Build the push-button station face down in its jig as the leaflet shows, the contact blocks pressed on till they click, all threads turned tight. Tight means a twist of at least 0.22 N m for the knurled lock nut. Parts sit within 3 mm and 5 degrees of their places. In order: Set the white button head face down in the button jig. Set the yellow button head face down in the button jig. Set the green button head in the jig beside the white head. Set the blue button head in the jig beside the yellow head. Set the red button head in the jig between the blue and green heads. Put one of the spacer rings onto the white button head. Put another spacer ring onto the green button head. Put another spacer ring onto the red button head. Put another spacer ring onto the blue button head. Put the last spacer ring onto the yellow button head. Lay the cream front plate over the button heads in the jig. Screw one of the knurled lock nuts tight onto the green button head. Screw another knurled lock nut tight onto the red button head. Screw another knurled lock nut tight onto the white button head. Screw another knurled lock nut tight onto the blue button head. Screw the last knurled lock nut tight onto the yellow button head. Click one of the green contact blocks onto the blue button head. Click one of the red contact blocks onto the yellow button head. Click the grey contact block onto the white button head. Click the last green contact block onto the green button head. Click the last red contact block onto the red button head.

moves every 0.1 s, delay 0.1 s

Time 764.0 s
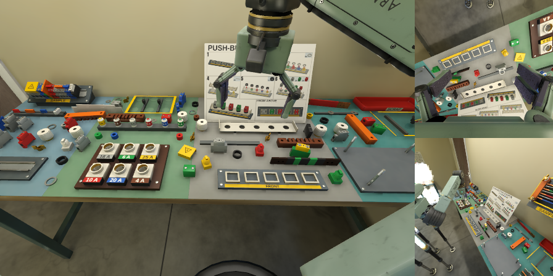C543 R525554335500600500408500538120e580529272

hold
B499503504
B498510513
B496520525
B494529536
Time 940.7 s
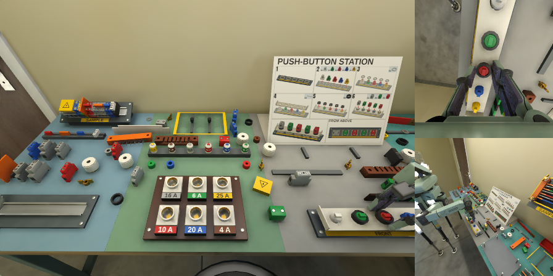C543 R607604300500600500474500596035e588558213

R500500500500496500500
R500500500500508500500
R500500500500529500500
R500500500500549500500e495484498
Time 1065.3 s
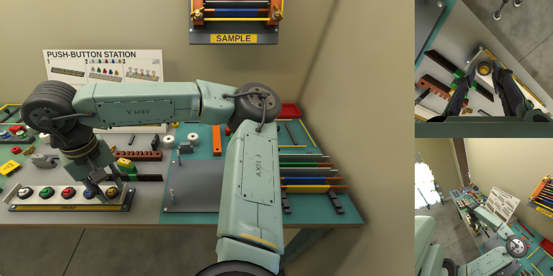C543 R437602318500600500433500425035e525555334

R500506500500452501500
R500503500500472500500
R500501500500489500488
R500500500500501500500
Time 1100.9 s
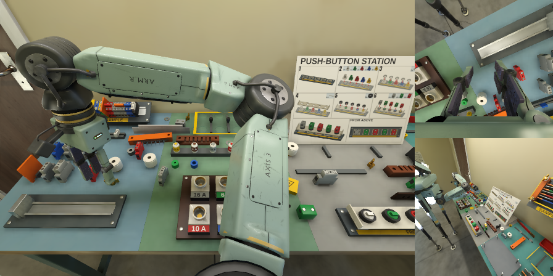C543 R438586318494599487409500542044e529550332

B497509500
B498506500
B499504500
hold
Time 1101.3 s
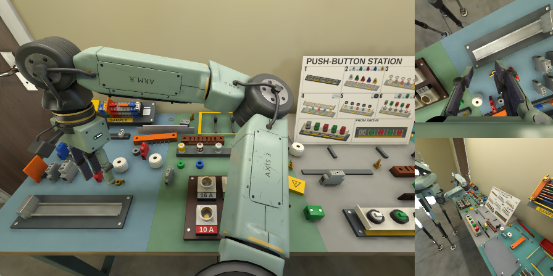C543 R438586318494599487409500542044e529550332

hold
hold
hold
hold
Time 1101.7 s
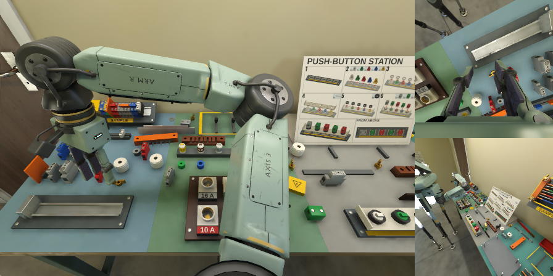C543 R438586318494599487409500542044e529550332

R503500506500499500503
R507500513
R513501525501498500500
R518501536502496499500e515503497
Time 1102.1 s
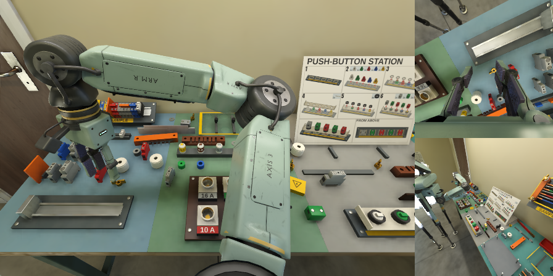C543 R440586321495599487409500541047e530550332

R524501547503494499500e520494492
R528501554503494499500e520493491
R530501559503494499500e518499493
R529501558503493499500e514493492
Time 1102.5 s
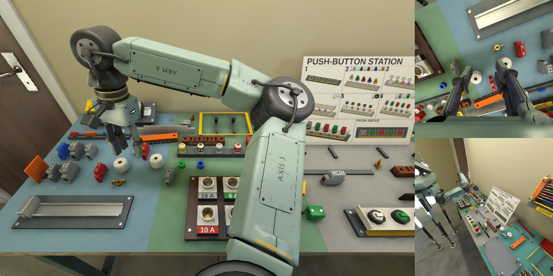C543 R450587341497599490406500534047e537550330

R529502558504493499500e510491493
R530501557504493499500
R531501559504493499500
R530502559504494499500
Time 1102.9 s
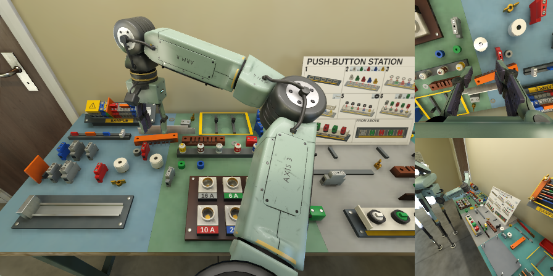C543 R463587364499600493403500524047e541549327

R529504559504494499500
R528507556504493500500
R525514549504494500500
R520520539503496500500
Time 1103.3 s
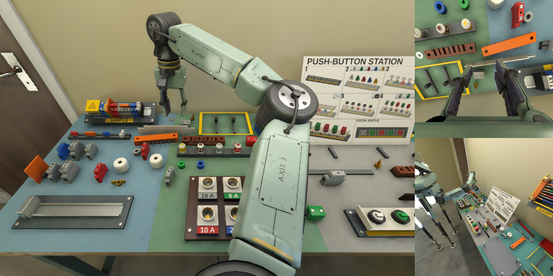C543 R475589388499600497401500515047e540551329

R511520525502497499500
R505518513
R500512504
R499507500
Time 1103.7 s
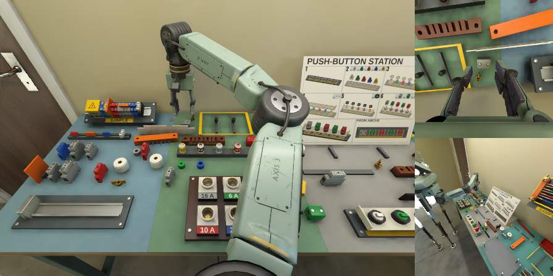C543 R480597397500600499401500512047e538555331

R499502500501500500500
hold
R500500500
hold
hold
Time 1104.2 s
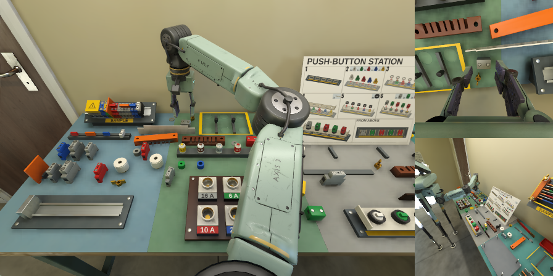C543 R480598397500600500401500512047e539556331

R500506501500500500497
R500514502500500500497
R500523502
R500527501
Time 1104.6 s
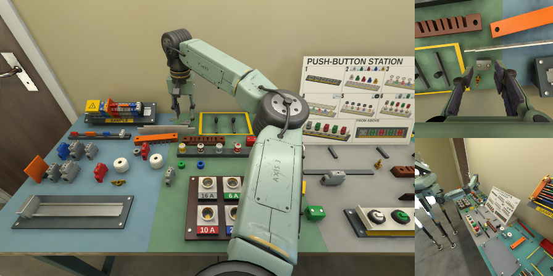C543 R480601397500600500401500512044e539557331

R500524500
R501516500500500500483
R500509500
R500504500
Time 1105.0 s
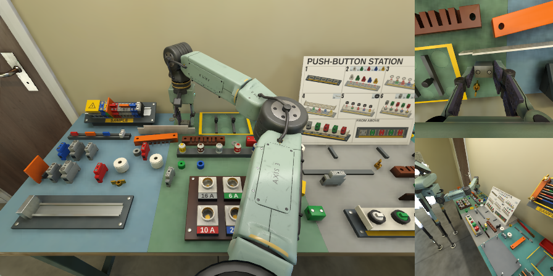C543 R480610397500600500401500512041e540562331

hold
hold
R500496500500500500490
R500487500
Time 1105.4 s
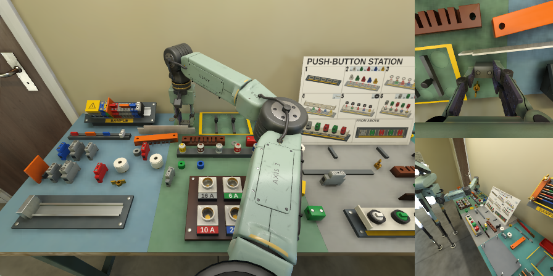C543 R480610397500600500401500512035e540562331

R500471500
R501459499
R505453496500501500500
R511456491500504500500
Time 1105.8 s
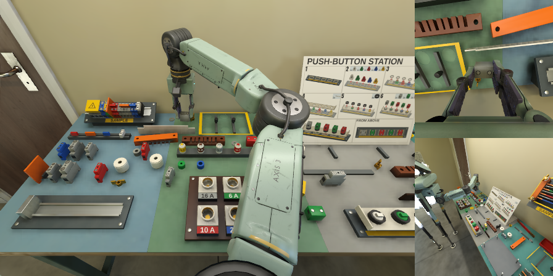C543 R480600397500600500401500512035e539557331

R526466480500509500500
R539476470500513500500
R550488463499516500500
R551495461499517500500
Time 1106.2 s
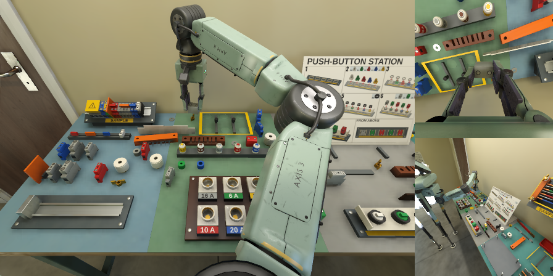C543 R492585388500600501403500525035e548549324

R553500459499518500500
R552500459499518500500
R553501459499518500500e544496452
R552501459499518500500e539487445
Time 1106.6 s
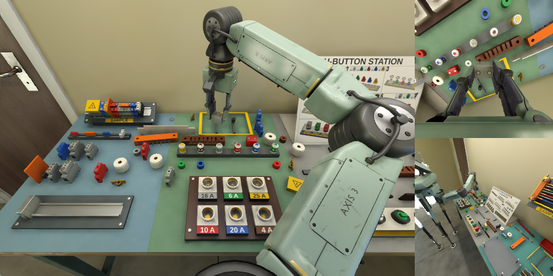C543 R513584371500600501412500548035e568549308

R553501459499518500500e535488442
R553500459499518500500
R552501460499517501500
R552501460499518500500
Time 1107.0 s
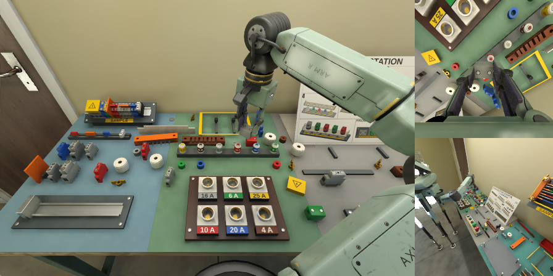C543 R534584355500600501427499568035e583545285

R553500459499518500500
R552500460499518500500
R553500459499518500500e509499439
R552501460499518500500e501489437
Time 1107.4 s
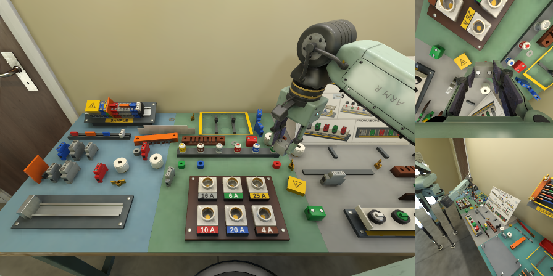C543 R555584338500600501447499585035e592548261

R551500460499517500500e497491441
R551500460499517500500e496500447
R552500460500518500500
R552501461500517499500
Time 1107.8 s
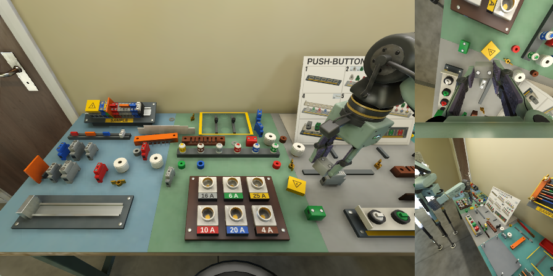C543 R576584321499600500469499595035e591546237

R551503461499517499500e490501458
R549507462499516500500e485492461
R542515468500515500500e487496467
R531522476500511499500
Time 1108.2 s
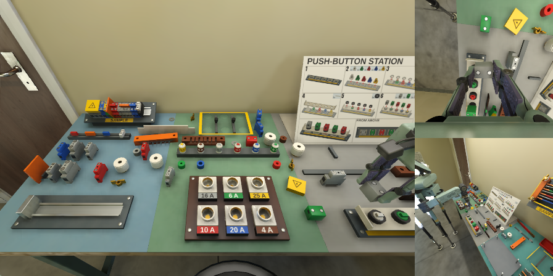C543 R597586305499600500493500600035e587547219

R518524487
R507519495499502499500
R501512500
R500506500
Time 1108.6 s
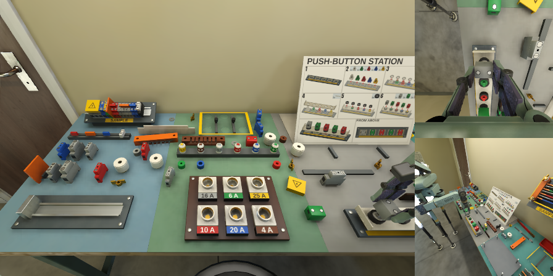C543 R603595300500600500501500600035e585550212

hold
hold
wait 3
R500503501
R501505501
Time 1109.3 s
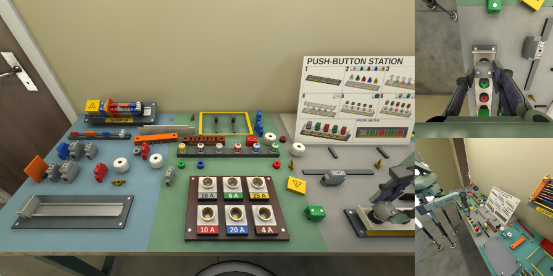C543 R603596300500600500500500600035e585551212

R501507501
R500506501
R500504500
R500502500
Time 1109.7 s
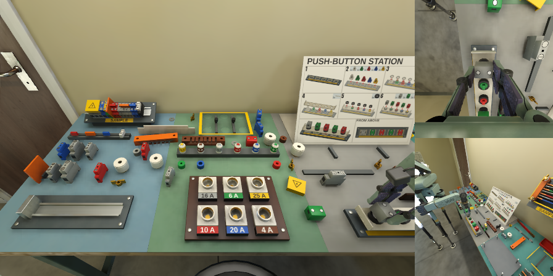C543 R603598300500600500500500600035e586552213

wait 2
R500503500
R500506500
R500509500
R500512500
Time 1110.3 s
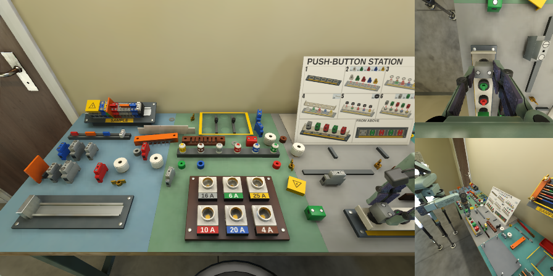C543 R603599300501600500500500600035e586552213

R500515500500500501500
R500517500
R500517501
hold
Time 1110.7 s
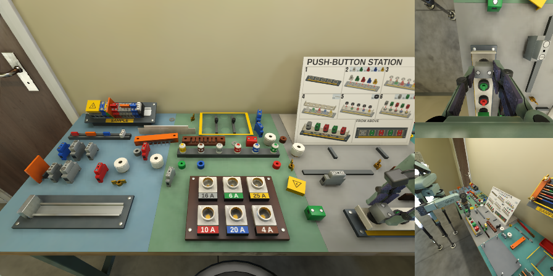C543 R604599300501600500500500600035e586553213

hold
R500512500
R500508500
R500503500
R500499501
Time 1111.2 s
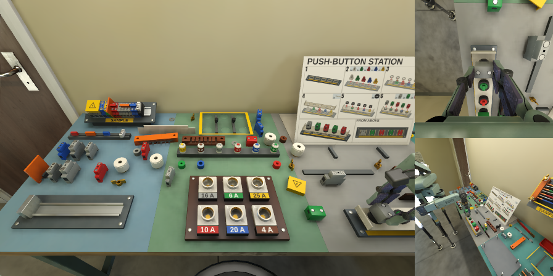C543 R604599300500600500500500600035e586553213

R500497501
hold
R499497500
hold
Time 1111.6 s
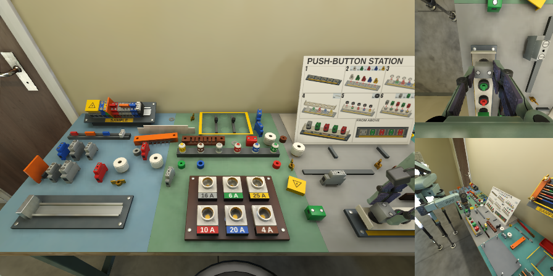C543 R603598300500600500500500600035e586552213

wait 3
R499500500
R499502500
hold
hold
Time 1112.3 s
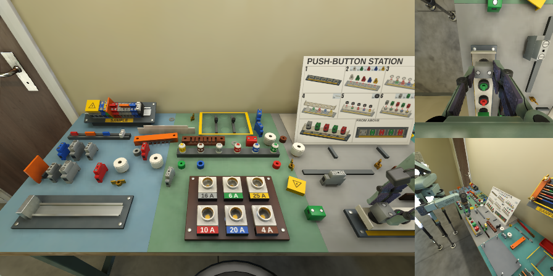C543 R603599300500600500500500600035e586552212

hold
R500500500500500500510
R500500501500500500509
hold
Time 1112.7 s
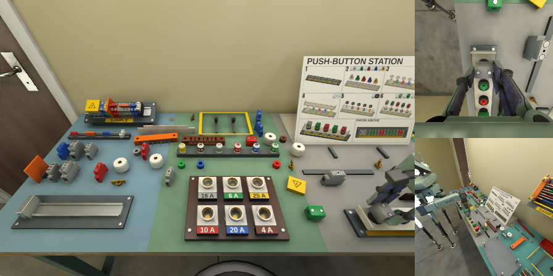C543 R603599300500600500500500600036e586552212

R500500500
R500497499
R500490499
R498483500500503500500
